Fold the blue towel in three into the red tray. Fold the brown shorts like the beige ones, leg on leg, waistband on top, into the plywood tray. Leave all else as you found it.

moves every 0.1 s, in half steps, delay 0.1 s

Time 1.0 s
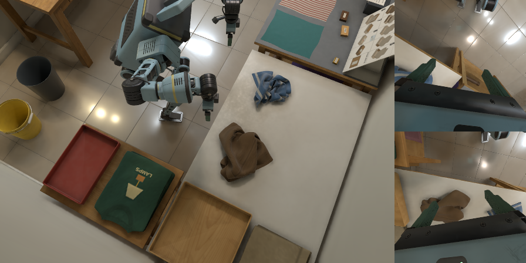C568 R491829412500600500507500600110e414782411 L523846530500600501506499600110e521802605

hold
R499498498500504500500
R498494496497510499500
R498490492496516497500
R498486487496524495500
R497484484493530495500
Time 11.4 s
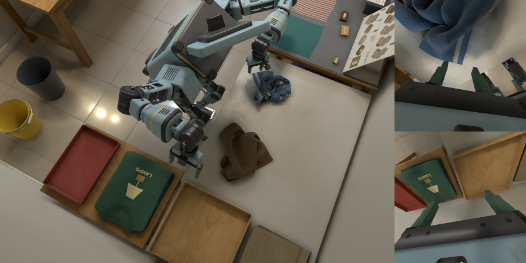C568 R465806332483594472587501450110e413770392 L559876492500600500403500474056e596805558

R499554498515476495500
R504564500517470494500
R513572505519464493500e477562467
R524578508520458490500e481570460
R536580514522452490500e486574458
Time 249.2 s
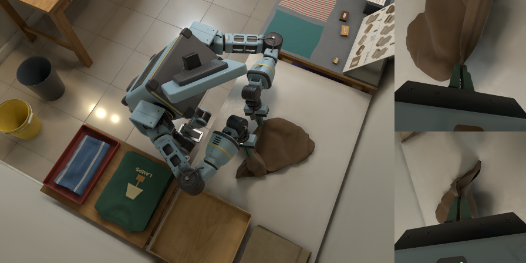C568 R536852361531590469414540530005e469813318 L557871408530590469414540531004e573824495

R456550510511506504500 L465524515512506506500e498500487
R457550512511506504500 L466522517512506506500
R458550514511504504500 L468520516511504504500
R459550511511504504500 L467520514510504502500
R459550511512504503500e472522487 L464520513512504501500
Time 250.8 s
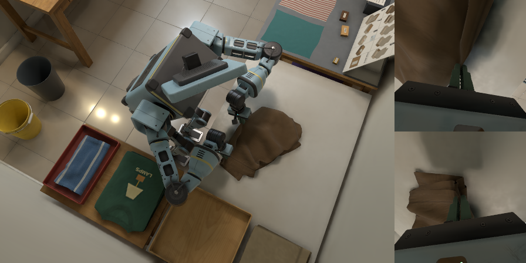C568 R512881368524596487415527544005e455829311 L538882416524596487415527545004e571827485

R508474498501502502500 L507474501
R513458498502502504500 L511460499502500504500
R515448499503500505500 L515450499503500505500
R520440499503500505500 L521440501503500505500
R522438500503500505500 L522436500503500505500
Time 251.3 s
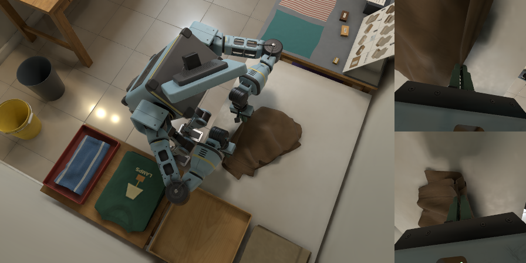C568 R515871368521597489414524545005e458823312 L541872416521597489414524545004e572821487

R523436502503500505500e520462508 L522436500504502505500e500458513
R525436501503500507500e518460509 L525438501504500505500e500460513
R527438500 L527436500503500505500
R527440500502500504500 L527438500503500505500
R529442500 L530438501503500501500
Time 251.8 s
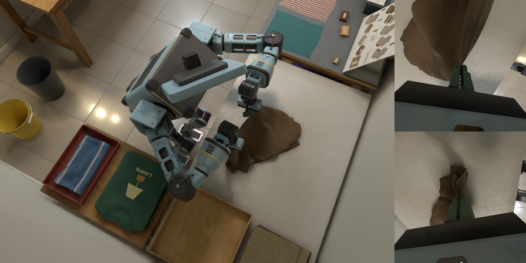C568 R522854368517598491413519545005e464813315 L547855416516598491413518546004e571812490

R533444500499502498500 L533440500498500496500
R537446502498502496500 L536442500497500495500e494462514
R539446503498500496500 L538440504498500496500e488446517
R539448503497500495500 L539440503498500496500e490454520
R538448501497500495500e515456522 L538442501497500495500
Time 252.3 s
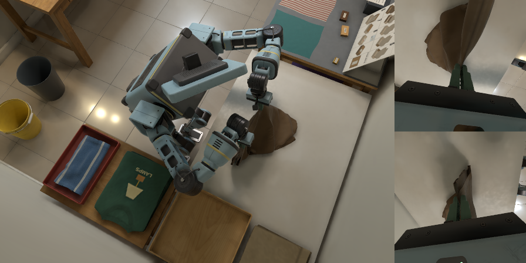C568 R531838368518598491413521546005e471806321 L557838417518598490413521546004e569801494

R538448501498500496500e510444524 L538442501497500495500
R538446501498500496500 L538440501497500495500
R536444500497500495500 L537440502499500494500
R533444500497500493500 L533438500498500492500
R532440498495500489500 L531436496495500489500
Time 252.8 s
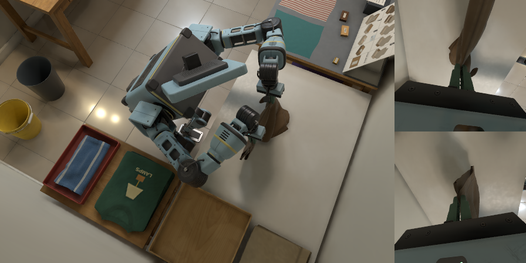C568 R542823369522597488414525545005e475795327 L568822417523597488415526545004e567794495

R532438498493500486500 L530436497493500486500
R530434497492502484500e501464521 L530434497492500484500
R527434496490502485500 L530434497492500484500
R525436497490500485500 L525436497493500486500
R523442498493500486500 L521442497493500486500
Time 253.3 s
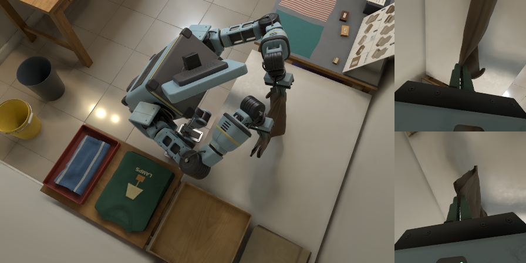C568 R549808368533593482418538543005e477787332 L575806416534592482418538543004e564788495

R516454497495500489500 L516454497495500489500
R510468497496500491500 L510468497497500493500
R506484499 L505484497497500495500
L502494499
hold
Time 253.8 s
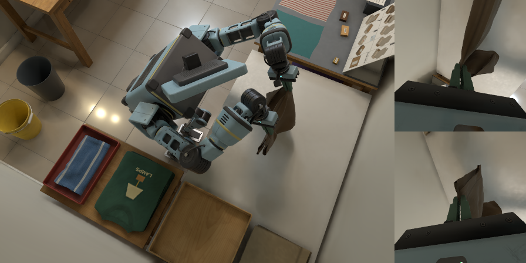C568 R553797367541588478422547541005e477783336 L579795415542588478422547541004e562784494

hold
hold
hold
hold
hold
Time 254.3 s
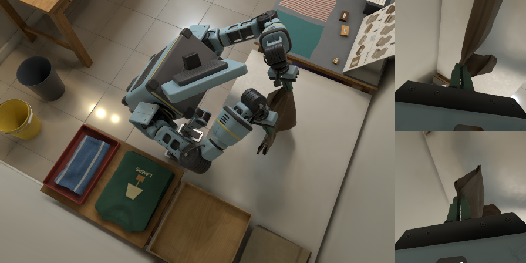C568 R553797367541588478422547541005e477783336 L579795416542588478422547541004e562784495

hold
hold
hold
hold
hold
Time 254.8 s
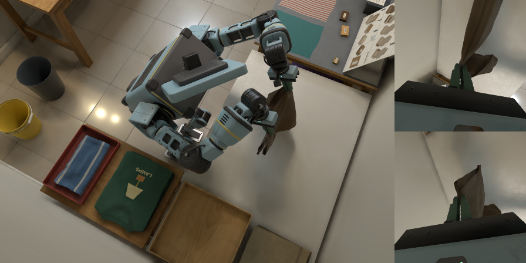C568 R553797367541588478422547541005e477783336 L579795416542588478422547541004e562784495

hold
hold
hold
hold
hold
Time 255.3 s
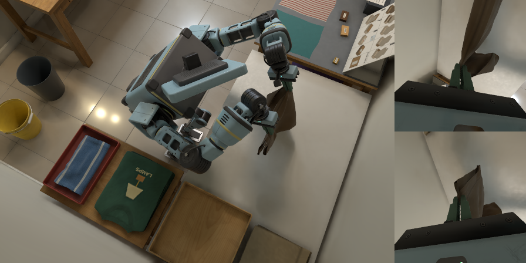C568 R553797367541588478422547541005e477783336 L579795416542588478422547541004e562784495

hold
hold
hold
hold
hold
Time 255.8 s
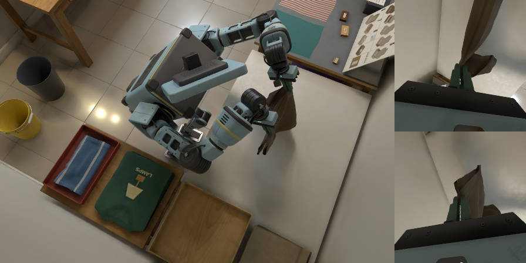C568 R553797367541588478422547541005e477783336 L579795416542588478422547541004e562784494

hold
hold
hold
hold
hold
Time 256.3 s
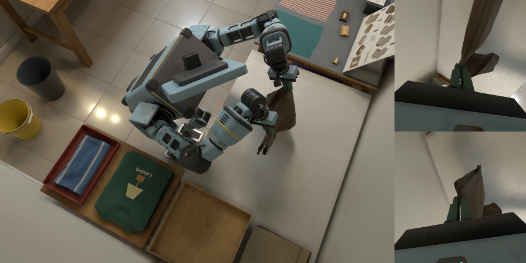C568 R553797367541588478422547541005e477783336 L579795416542588478422547541004e562784494

hold
hold
hold
hold
hold
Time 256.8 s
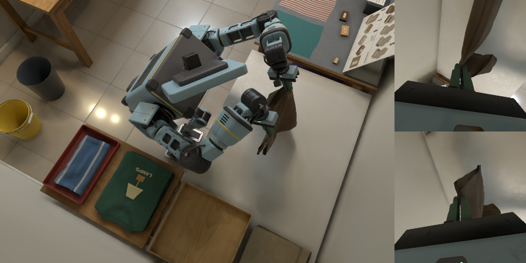C568 R553797367541588478422547541005e477783336 L579795416542588478422547541004e562784494

hold
hold
hold
hold
hold
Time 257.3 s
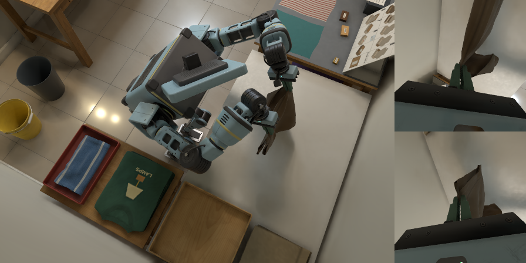C568 R553797367541588478422547541005e477783336 L579795416542588478422547541004e562784494

hold
hold
hold
hold
hold
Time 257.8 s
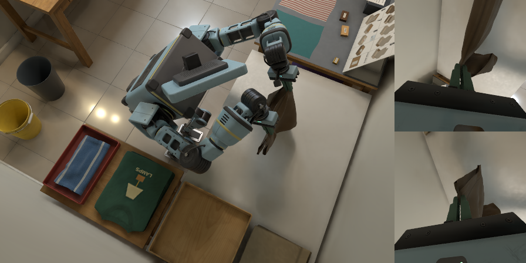C568 R553797367541588478422547541005e477783336 L579795416542588478422547541004e562784494

hold
hold
hold
hold
hold
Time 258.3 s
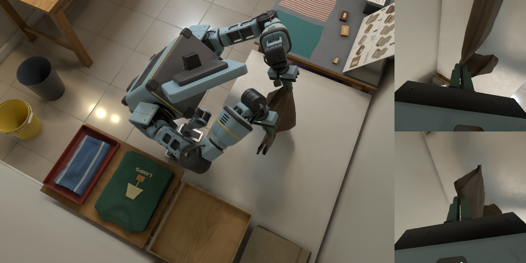C568 R553797367541588478422547541005e477783336 L579795416542588478422547541004e562784494

hold
hold
hold
R499498498499500498500
R506492495496498497500 L507498497496500497500
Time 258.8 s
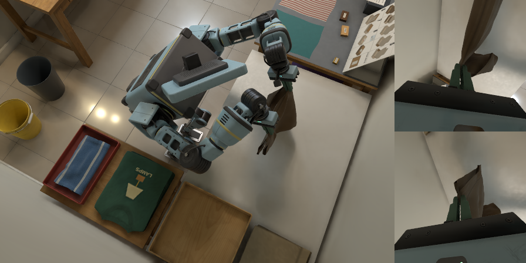C568 R553797367541588478422547541005e477783336 L579795416542588478422547541004e562784494

R518482491493498495500 L514496493493498495500
R531472485489496492500 L523496487489496492500
R540466481486494489500 L532496483486494489500
R546462476484494485500e507484519 L536496478485494487500
R550460474484494485500e505484520 L538494477484494485500
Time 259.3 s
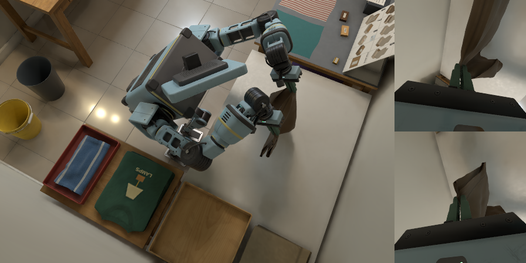C568 R561790363548583472424555534005e479780340 L585794412548583472424556534004e563785495

R550462474482492486500e510488520 L540494476482494486500
R550466476481492485500e510494515 L541494476482494486500
R552470475481492485500e511496514 L541494476482492486500
R551474473481494485500e511498514 L541494474482492486500
R550478476481494485500 L541494474482494486500
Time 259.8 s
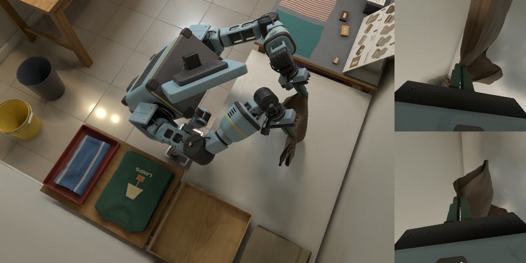C568 R574782357559572464429568520005e481778344 L595793406559572464429568520004e564787495

R551482477483492484500 L543496475483494484500
R553486477484490485500 L543496475483492484500
R552488475483490484500 L543500475483492484500e503506492
R553490477485492483500 L545504474485492483500
R553490477485492483500 L545504474485492483500
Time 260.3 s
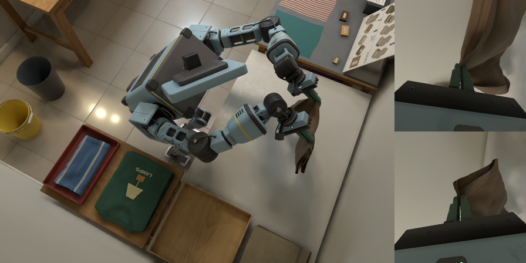C568 R590777349572555459440580502005e486781347 L609793398572555459440580503004e565791492

R556492478485492483500 L546510471483492484500
R554492478485490483500 L547512473483492484500
R549492478485490483500 L543514475486492485500
R544492481486492485500 L537512475487492486500
R535494485490494489500 L531510481490494489500
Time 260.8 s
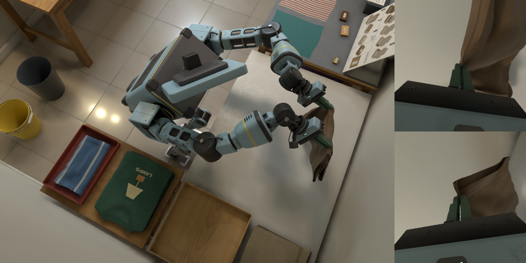C568 R604775343583538459453587486005e491786349 L621796391582538458453587487004e567797486

R524496490494496492500 L521506488494496492500
R512496497 L511502495496498495500
hold
R498498501499500498500
hold
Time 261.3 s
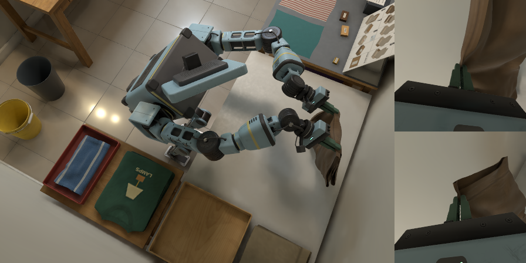C568 R609774341585533459457589482005e493788350 L626797388585532459458589482004e567799484

hold
hold
hold
hold
hold
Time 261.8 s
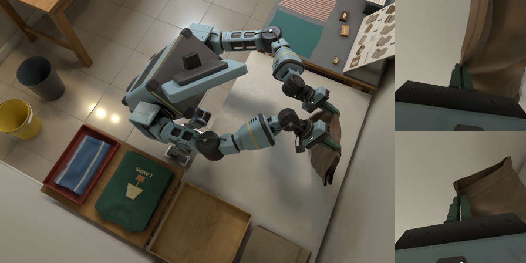C568 R609774341585532459458589482005e493788350 L625797388585533459457589482004e567799485

hold
hold
hold
hold
hold
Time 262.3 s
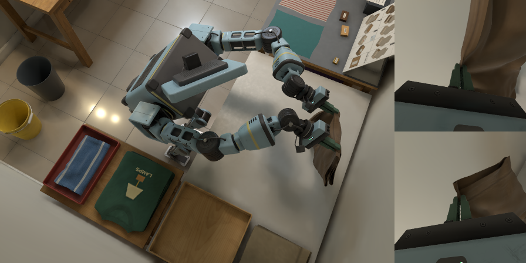C568 R609774341585532459458589482005e493788350 L625797388585533459457589482004e567799485

hold
R495510503501502502500e494494496 L496510502501502502500
R487522504503504505500 L490522503502504504500
R478534506503506510500 L483534506503506507500
R470544508503508512500 L477544507503508512500
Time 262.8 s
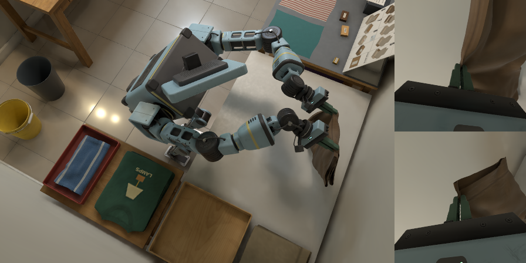C568 R607778342583535458455588484005e491787348 L624801389583535457455588484004e568801487

R465552510506510513500 L473550509505510515500
R460554513507512514500 L471552509507512514500
R456552515505512515500 L467550509507512514500
R456548515507512514500 L463548511507510514500
R453546514508510512500e488498484 L462544514506510513500
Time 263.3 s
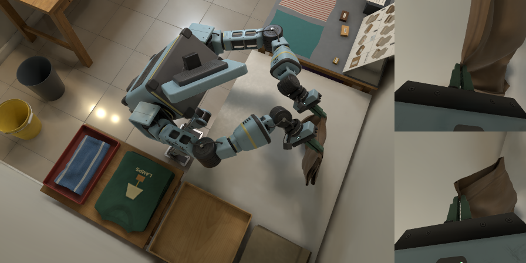C568 R596792345574548452443582493005e488789343 L616815391573548452442582494004e570805493

R450546515508510512500e482496482 L462542514508510512500
R448542516506510513500 L458540514508510512500
R447540519507510514500 L456538515508510512500e502506523
R445540520509510514500 L457538516508510512500e501504521
R445540520508510512500 L454538515508510512500e501506521
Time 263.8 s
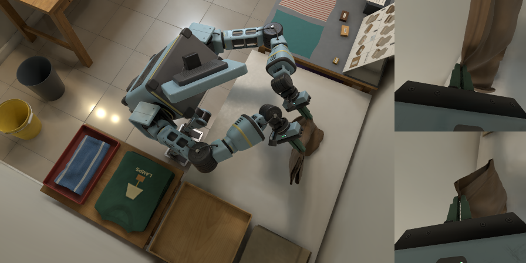C568 R582804350563559449434575504005e483789338 L605826395563559449434575505004e571808499

R446540517508510512500 L454538515506510513500e502508517
R444538518508512512500 L454534515506510513500
R445540520508512512500 L454536515508510512500
R448542521509510514500 L455538517508510512500
R449542518508510512500 L457538516508510512500
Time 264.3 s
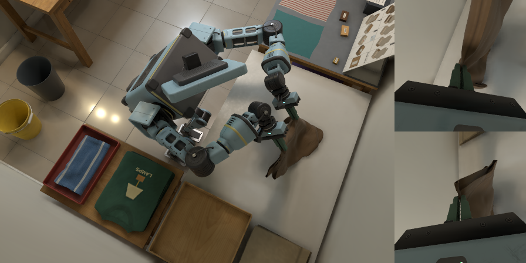C568 R568814355552567448428568515005e481790335 L593835399552568448428567515004e572810503

R448542516509510509500 L459536516509510509500
R449542518510508511500 L458538514511510508500
R449542518510508511500e493508490 L458538514511510508500
R449544518509510509500e493508490 L459538516509508509500
R449544518511510508500e496512491 L459538516509508509500
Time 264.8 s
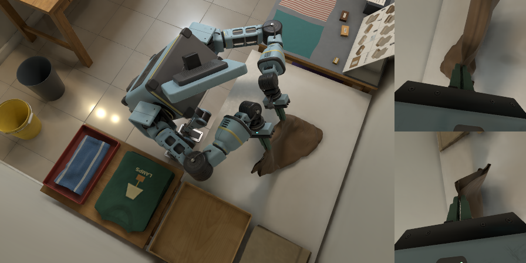C568 R553827360540577450423558528005e479794331 L580847404540577450424558529004e572814507

R449544518511508508500e493510490 L460536515511510508500
R449542518509508509500e486490494 L460536515511510508500
R451544517509510509500e488492494 L460536515509508509500
R451544519511510508500 L460536515509508509500
R451546517511508510500 L460536515511508508500
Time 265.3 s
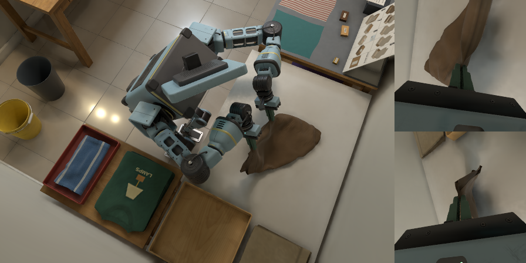C568 R539840365530584454422549539005e476795328 L569857408529584454422549540004e572817507

R452544516511508508500 L461534512512508507500e501502493
R453546518512508506500 L464534513512508506500e500500491
R453548518513508505500 L464532513511508504500
R452548516513508505500 L465534515513508505500
R455546517511508504500 L466532512513508505500
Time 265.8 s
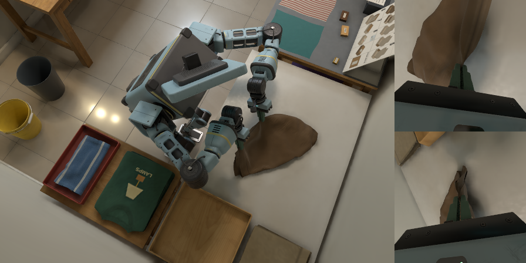C568 R525853370522590462423540550004e474801324 L559867412521590461423540550004e573819505

R457548516512508503500 L466532512512508503500
R457548516513508505500e488522484 L467532514512508503500
R456550515513506505500 L466530512512508503500
R457550516514506502500 L464526513512506503500
R459552516516504501500 L464526513514504502500
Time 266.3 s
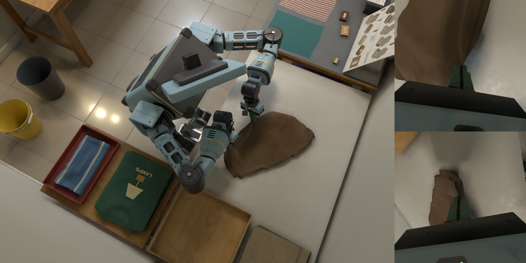C568 R514865374517594470426532558004e472807321 L550875415517594470426532559004e573821501

R460550513516504501500 L466526512516504501500
R461548512516504501500 L468524511515504499500
R466544512513502500500 L469520510513502500500
R475534508510502502500 L477514507512502501500
R485524505507502501500 L485510505509502500500
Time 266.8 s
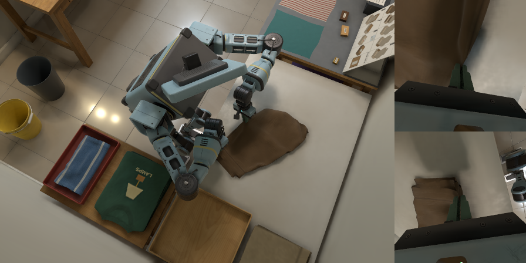C568 R503879378516597484428523565004e466819316 L540882418515597484428522566004e572822492

R493514503
R498504501503500501500 L496500502
hold
L500500500
hold
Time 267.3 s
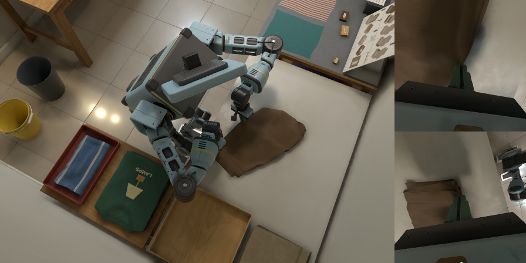C568 R502882378515598486428521566004e464820315 L539882419515598486428521567004e572822490

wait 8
R498500501500500500532 L500500500500500500533
hold
R500500500
hold
hold
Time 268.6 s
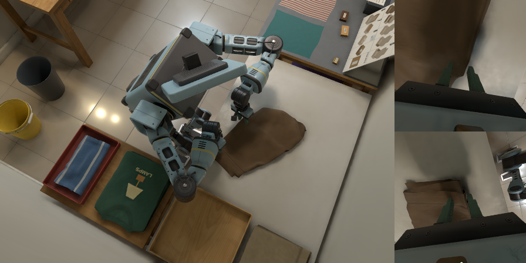C568 R502882378515598486428521566036e464820315 L539882419515598486428521567037e572822490

hold
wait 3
R496488502501500502500 L496488502501500502500e500486500
R493474503504500505500e492478497 L494474505502500504500
R492460506509500509500 L491460509505500506500
R493454508511502513500 L491454509508502507500
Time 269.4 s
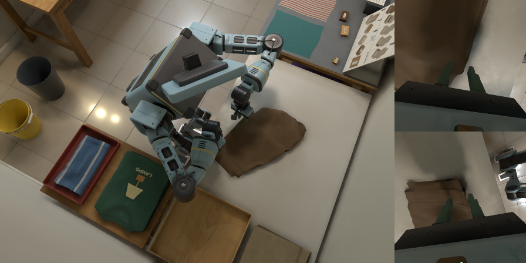C568 R500876379512599490427516567036e463817314 L538877420513598488428518567037e572818491

R495460509510510511500 L495460504507512505500
R499470507507520505503 L500470500506522504503
R503478507506526504500 L505476497506528504500
R506480508504528503500 L511478495505532502500
R511482510503530501500 L518482491505534502500
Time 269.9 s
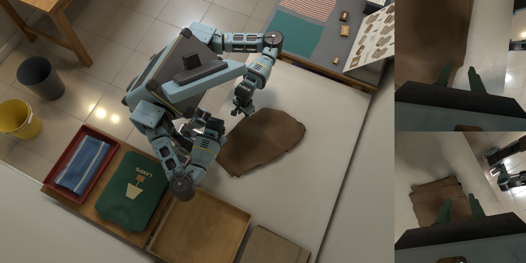C568 R500868381504600495440507580039e463813315 L538868419507599492443510581040e572815491

R514484511503530501500 L523484489505534502500
R514488511504530503500 L528486484505532502500
R519488511505530502503e514488511 L533486482505532502503
R521490512504530500500e514484511 L540488476507534501500
R524492513503528501503 L543492475507534501500
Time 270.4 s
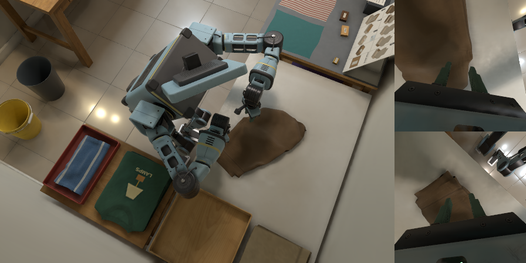C568 R505864385502600498466503594042e468809318 L547864415502600496472504596043e571814489

R525496510504528503500 L547494473505532502500
R525498510504526503500 L548496475504528503500
R522498509503520501500 L538498477503522501500
R516500506502512499500 L527500482502516499500
R508500503500506500500 L515500490
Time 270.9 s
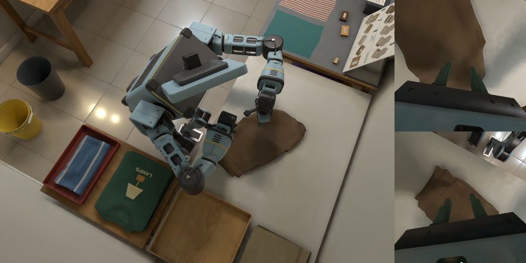C568 R511863387500600500486500599043e472809320 L557863409500600500494500600043e571815485

L505500497500502500500
hold
hold
R505502506500506500500 L504504494500506500503
R514506515500514500503 L511506486500512500500
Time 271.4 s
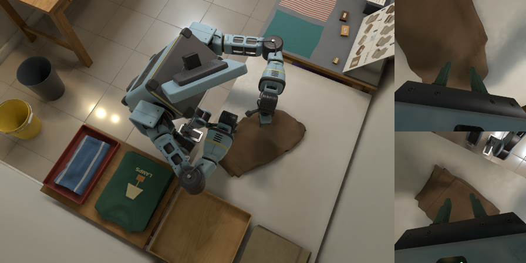C568 R512864388500600500489500599043e473809321 L559864408500600500498500600044e571815484

R525512524500520500500 L517510476500518500500
R533514531499526498500 L525514470499524498500
R536514538501530497500 L527518465499528498500
R537516540502534499500 L528518462500530500504
R539518539500534500500e544500541 L530516461500530500500
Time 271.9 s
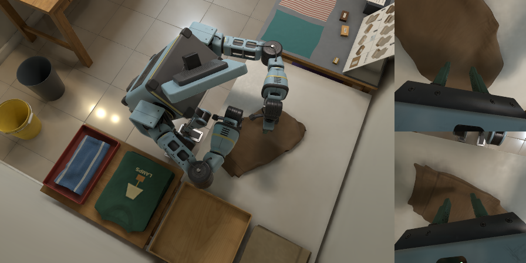C568 R521867397500600500515500599046e484810329 L565868399500600500521500598050e569818476

R539518539500534500503e540494541 L530516461499530498500
R540516541500534500500e538500542 L530518461499532498500e486506462
R538516542500534500500 L530518461500532500503e483502460
R540514541501534497500 L532516460499530498500
R537518540501534497503 L531520463499530498500
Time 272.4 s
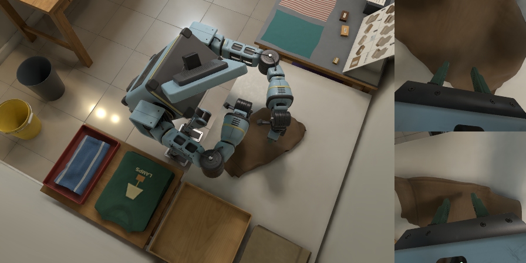C568 R532872408500600500547500588049e495810341 L574872388500600500549500587053e564820465

R535516536500532500500 L527516465499528498500
R534514533500528500500 L525514468500526500500
R526510525499522498500 L521512474500520500500
R518508518501516497500 L514508482499514498503
R510504511502508499500 L506504490499508498500
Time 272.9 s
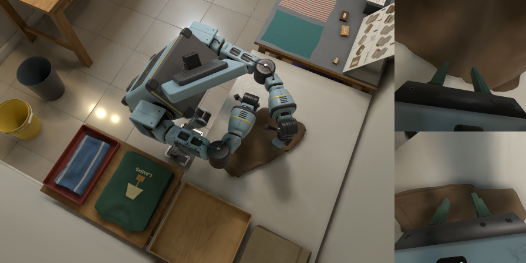C568 R540876416500600500567500575052e501812350 L580876381500600500567500575056e559822455

hold
hold
hold
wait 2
R500504500 L500504500
R500508500 L500510500
